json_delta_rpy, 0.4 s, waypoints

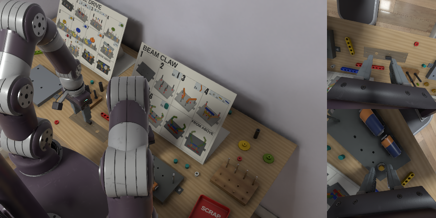R 329 53 64, 0 0 -100, -86 50 0, 31. L 289 299 132, -1 -1 -100, 0 100 -1, 45. Base. Camera -68 -377 1029, 49 40 -78, 64 -77 0

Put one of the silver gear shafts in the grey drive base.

{"right": {"position": {"x": 25.9, "y": -37.4, "z": 66.2}, "rotation": {"roll": -0.5, "pitch": -0.1, "yaw": -8.6}, "grip": 0.24}, "left": {"position": {"x": -0.2, "y": -0.2, "z": 0.2}}}
